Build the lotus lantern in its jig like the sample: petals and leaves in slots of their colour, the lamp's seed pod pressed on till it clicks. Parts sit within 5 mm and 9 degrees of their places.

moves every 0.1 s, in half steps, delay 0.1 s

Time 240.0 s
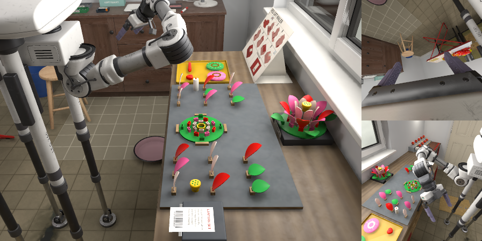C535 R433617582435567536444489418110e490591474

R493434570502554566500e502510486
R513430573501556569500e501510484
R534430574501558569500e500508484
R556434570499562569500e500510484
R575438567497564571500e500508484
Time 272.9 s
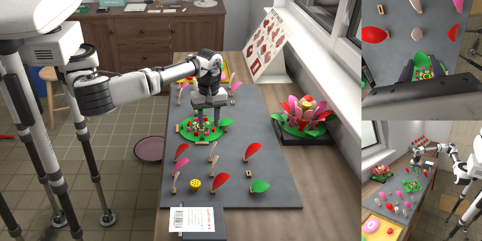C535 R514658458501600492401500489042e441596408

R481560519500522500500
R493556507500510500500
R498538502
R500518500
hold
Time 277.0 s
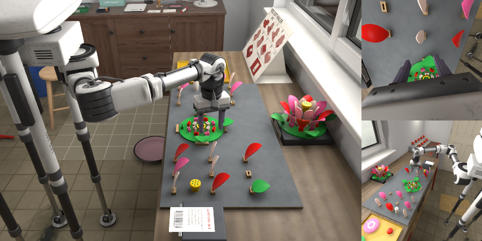C535 R519660452501600494405499470059e442599408

R558500408502432500500e508526497
R560500408502430500500e512524500
R558500408500430500500e525522506
R559500410500430500500e534520511
R559502410500432500500e535516515
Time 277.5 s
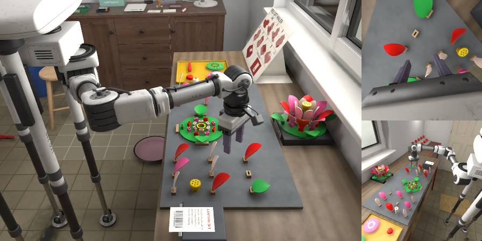C535 R534659429501600497439499421059e445606407

R559500410500432500500e546514521
R554500417498438500500e548512525
R546500430498446500500e549508527
R534508448498460500500e536510523
R521520468498476500500e525512514
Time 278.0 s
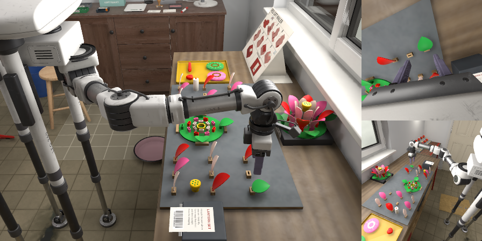C535 R547660408500600499487499401059e456609413

R512530484498488500500e511514506
R505530495
R502522500
R500510500500500498500
hold
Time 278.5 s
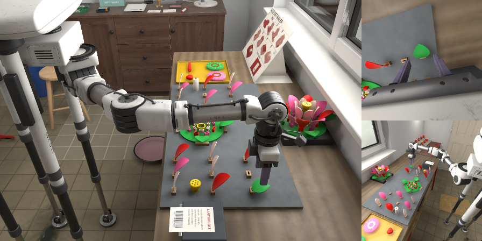C535 R549666405500600498496498400059e459613415

hold
hold
hold
R502506502
R502514502
R502530502500498502500
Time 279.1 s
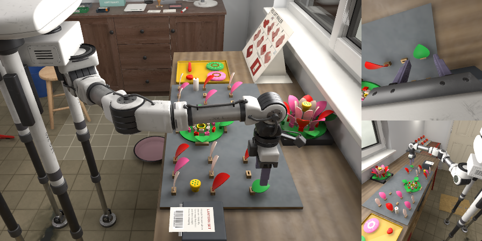C535 R549667405501600498496498400059e459613414

R502540502
R502548502
R500546500
R500536500
R500522498
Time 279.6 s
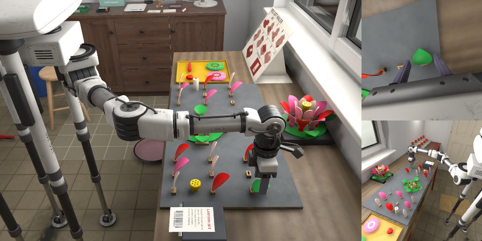C535 R550677406500600499497499400059e460619414

R500510500
Re502494500
hold
hold
R500500500500500500480
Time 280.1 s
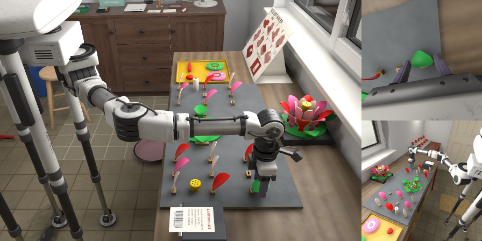C535 R550679406500600499497499400059e460619414

hold
hold
hold
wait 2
R500498500
R500490500
